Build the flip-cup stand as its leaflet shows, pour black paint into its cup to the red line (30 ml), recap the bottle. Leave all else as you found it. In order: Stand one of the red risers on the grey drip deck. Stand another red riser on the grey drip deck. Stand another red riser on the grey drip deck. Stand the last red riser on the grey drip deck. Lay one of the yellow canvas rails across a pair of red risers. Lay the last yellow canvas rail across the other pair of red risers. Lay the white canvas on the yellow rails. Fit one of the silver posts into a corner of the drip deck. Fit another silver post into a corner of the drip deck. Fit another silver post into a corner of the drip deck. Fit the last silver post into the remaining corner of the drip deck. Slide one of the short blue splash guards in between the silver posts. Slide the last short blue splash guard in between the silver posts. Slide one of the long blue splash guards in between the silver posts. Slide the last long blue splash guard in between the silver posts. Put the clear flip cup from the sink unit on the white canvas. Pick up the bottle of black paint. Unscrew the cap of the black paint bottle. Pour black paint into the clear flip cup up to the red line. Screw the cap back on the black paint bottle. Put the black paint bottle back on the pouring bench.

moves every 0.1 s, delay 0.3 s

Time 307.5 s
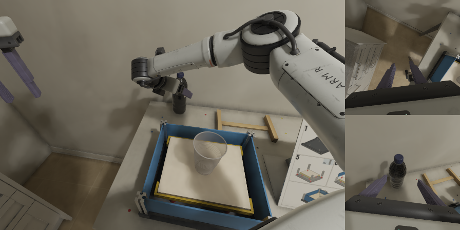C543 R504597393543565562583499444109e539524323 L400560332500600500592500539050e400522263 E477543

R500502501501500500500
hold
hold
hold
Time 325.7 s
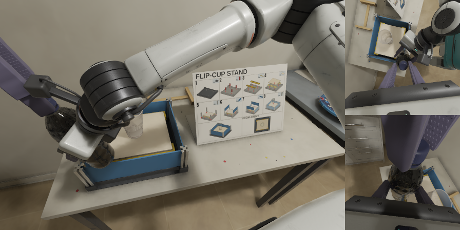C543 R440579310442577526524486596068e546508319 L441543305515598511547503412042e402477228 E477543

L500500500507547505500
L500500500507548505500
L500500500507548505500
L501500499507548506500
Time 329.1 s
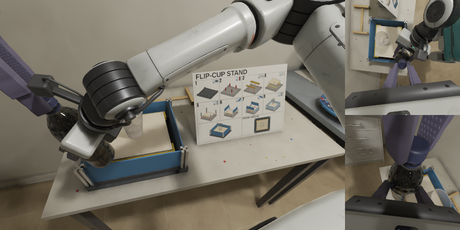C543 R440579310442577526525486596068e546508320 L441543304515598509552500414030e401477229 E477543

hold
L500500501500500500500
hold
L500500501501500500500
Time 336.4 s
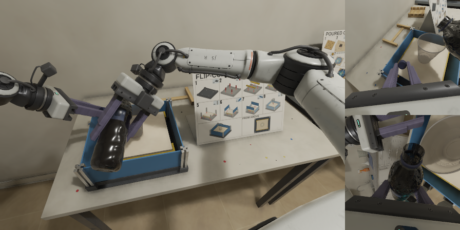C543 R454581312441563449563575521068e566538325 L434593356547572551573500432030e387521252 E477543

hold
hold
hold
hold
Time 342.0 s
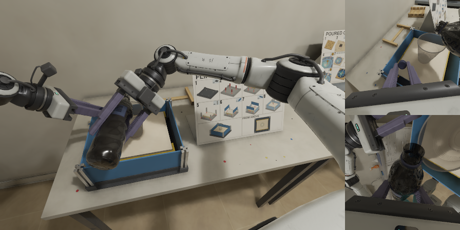C543 R455577311441551437562578505068e564542325 L434593356547572551573500432030e387521252 E477543

R500495500496500500500
hold
hold
hold
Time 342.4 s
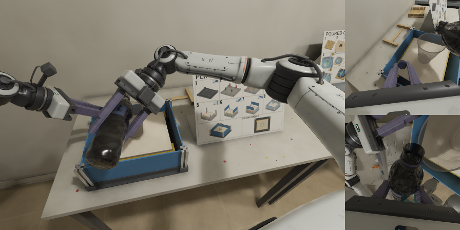C543 R455577311441550436562578503068e564543325 L434593356547572551573500432030e387521252 E477543

hold
R500496500498500500500
R500494499496500500500
hold
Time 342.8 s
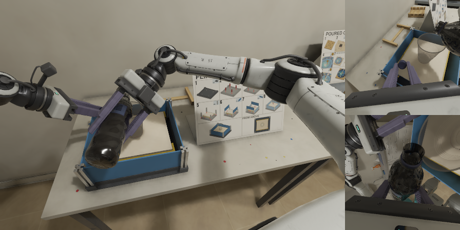C543 R455576311441549435562578502068e563543325 L434593356547572551573500432030e387521252 E477543

R501498500
R501499500
hold
hold
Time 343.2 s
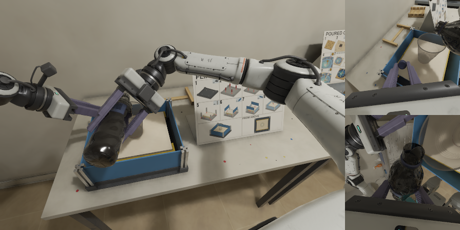C543 R454575311441546434562578500068e563543325 L434593356547572551573500432030e387521252 E477543

hold
R500498500
R500498500499500500500
R500498500
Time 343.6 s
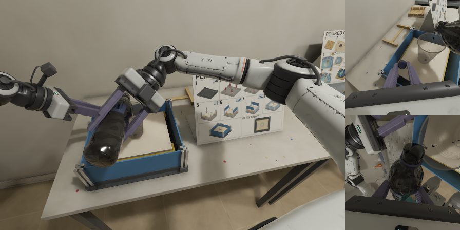C543 R455575311441546434562578500068e563543325 L434593356547572551573500432030e387521252 E477543

hold
hold
hold
hold
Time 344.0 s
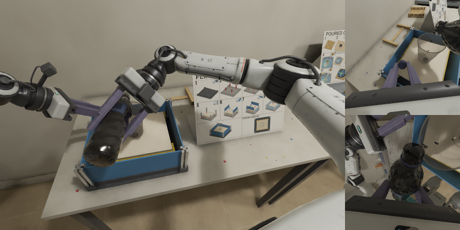C543 R455575311441546433562578499068e563544325 L434593356547572551573500432030e387521252 E477543

R500500500
R500501500501500500500
hold
hold
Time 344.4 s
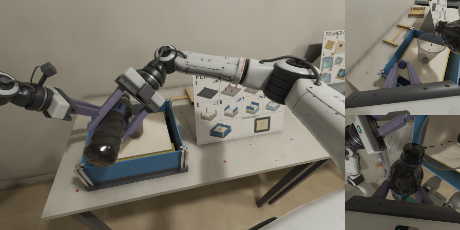C543 R455575311441546433562578499068e563544325 L434593356547572551573500432030e387521252 E477543

hold
hold
hold
hold
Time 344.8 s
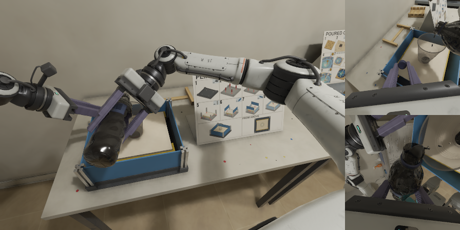C543 R454575311441546434562578500068e563544325 L434593356547572551573500432030e387521252 E477543

hold
hold
hold
R501498500
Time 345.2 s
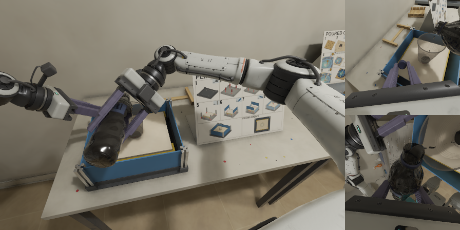C543 R454575311441546434562578500068e563544325 L434593356547572551573500432030e387521252 E477543

hold
hold
hold
hold
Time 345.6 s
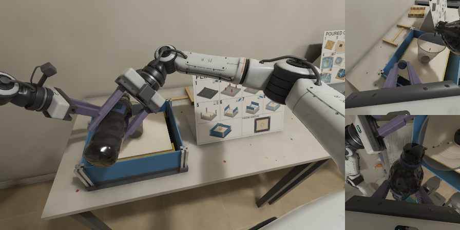C543 R455575311441546434562578500068e563544325 L434593356547572551573500432030e387521252 E477543

R500499500499500500500
R500498500
hold
hold
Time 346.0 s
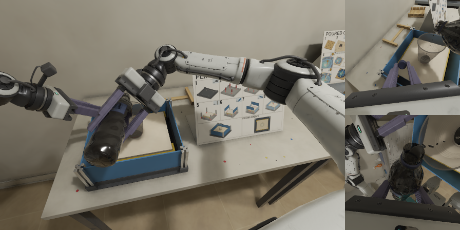C543 R455575311441546434562578500068e563543325 L434593356547572551573500432030e387521252 E477543

hold
hold
hold
hold
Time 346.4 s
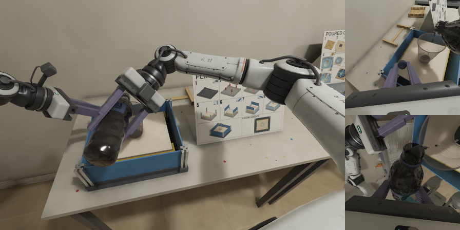C543 R455574311441546433562578499068e563544325 L434593356547572551573500432030e387521252 E477543

hold
hold
hold
hold
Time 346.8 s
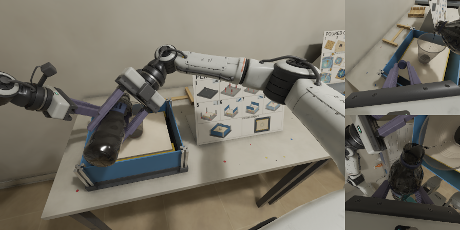C543 R455574311441546433562578499068e563544325 L434593356547572551573500432030e387521252 E477543

hold
hold
R500498500499500500500
hold
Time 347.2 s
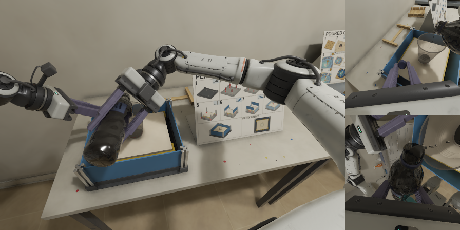C543 R455574311441546433562578499068e563544325 L434593356547572551573500432030e387521252 E477543

hold
hold
hold
hold
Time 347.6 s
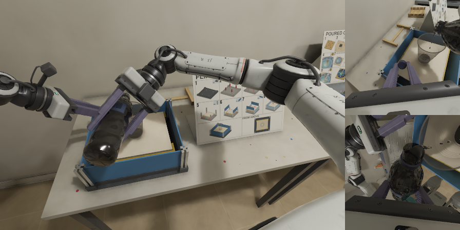C543 R455574311441545433562578498068e563544325 L434593356547572551573500432030e387521252 E477543

hold
hold
hold
hold
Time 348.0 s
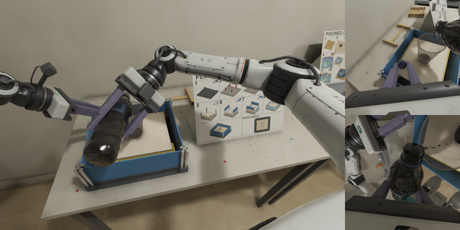C543 R455574311441545433562578498068e563544325 L434593356547572551573500432030e387521252 E477543

hold
hold
hold
hold
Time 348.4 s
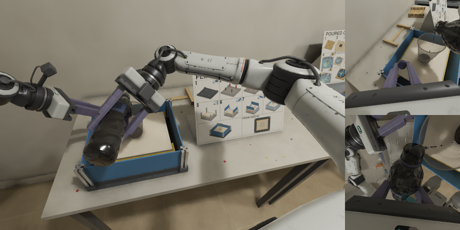C543 R455574311441545433562578498068e563544325 L434593356547572551573500432030e387521252 E477543

hold
hold
hold
hold
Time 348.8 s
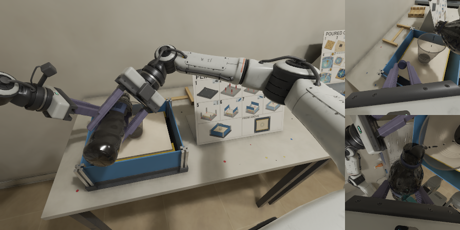C543 R455574311441545433562578498068e563544325 L434593356547572551573500432030e387521252 E477543

hold
hold
hold
hold
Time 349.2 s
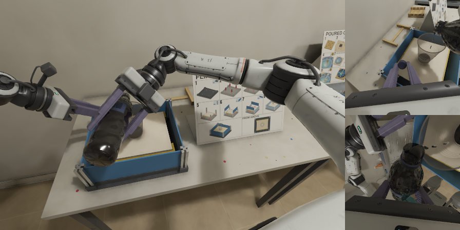C543 R455574311441545433562578498068e563544325 L434593356547572551573500432030e387521252 E477543

hold
hold
hold
hold
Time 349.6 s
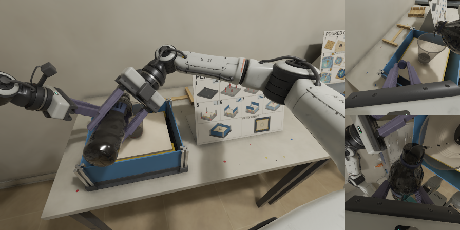C543 R455574311441545433562578498068e563544325 L434593356547572551573500432030e387521252 E477543

hold
hold
R500500500501500500500e502494500
R500506500506500500500e504492500
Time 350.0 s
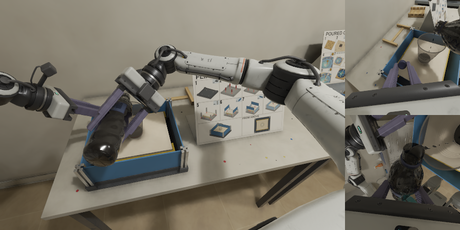C543 R455574311441545433562578498068e563544325 L434593356547572551573500432030e387521252 E477543

R500511501511500499500
R501512501513500499500
R501509501513500500500
R501504501508500500500
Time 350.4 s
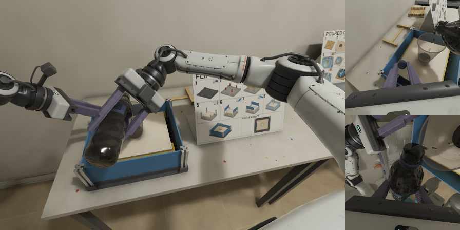C543 R454576311441549436562578503068e563542325 L434593356547572551573500432030e387521252 E477543

hold
hold
hold
R500500500501500500500
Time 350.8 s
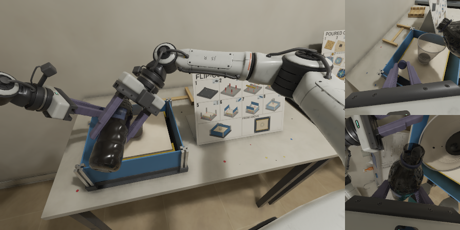C543 R455580311441559444563576515068e565539325 L434593356547572551573500432030e387521252 E477543

R500501500502500500500
R500501500502500500500
R500500500502500500500
hold
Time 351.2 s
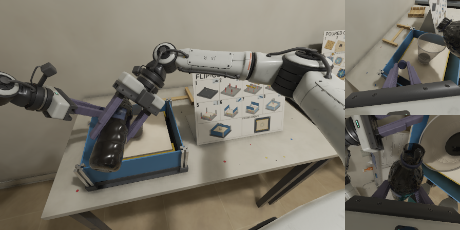C543 R455580311442559445563576516068e565539325 L434593356547572551573500432030e387521252 E477543

hold
hold
hold
hold
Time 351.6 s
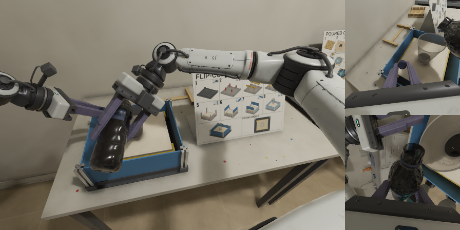C543 R455580311442561446563576518068e566538325 L434593356547572551573500432030e387521252 E477543

hold
hold
hold
hold
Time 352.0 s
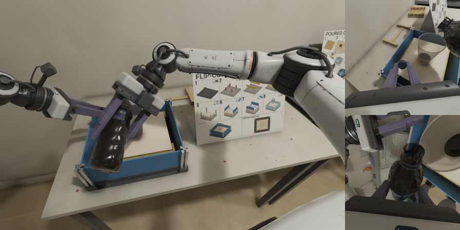C543 R455580311442561446563576517068e566538325 L434593356547572551573500432030e387521252 E477543

hold
hold
hold
hold
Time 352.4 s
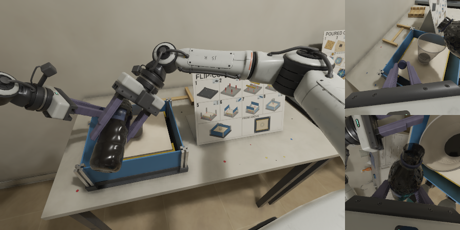C543 R455581311442561446563576517068e566538325 L434593356547572551573500432030e387521252 E477543

hold
hold
hold
hold
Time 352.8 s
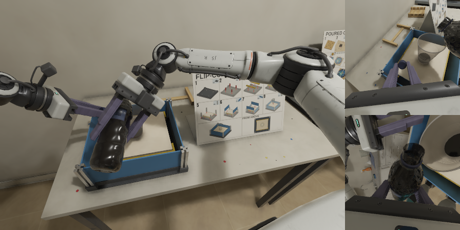C543 R455581311442561446563576517068e566538325 L434593356547572551573500432030e387521252 E477543

hold
hold
hold
hold
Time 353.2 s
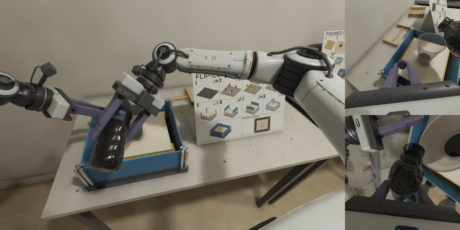C543 R455581311442561446563576517068e566538325 L434593356547572551573500432030e387521252 E477543

hold
hold
L501492493498500501500
L501483486496500502500
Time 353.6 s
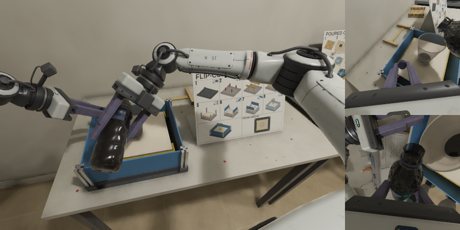C543 R455581311442561446563576517068e566538325 L434593356547572551573500432030e387521252 E477543

R501502501504500499500 L502472478494500504500
R501505502508500499500 L503465472493499506500
R501506504513500499500 L503460468491499507500
R501506507518500499500 L503457465490500507500
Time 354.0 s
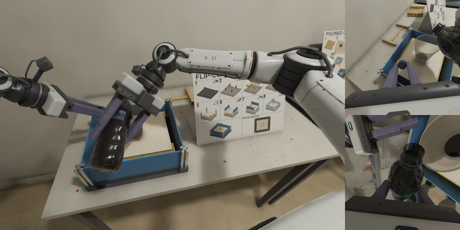C543 R455581311442561447563576518068e566538325 L434589352546574549573499432030e387517250 E477543

R501504510522500499500 L503457464490500507500
R501503512523499499500 L503457465490500507500
R499500509522496498500 L503457465490499507500
R496498505520492496500e486477499 L503457465490499507500
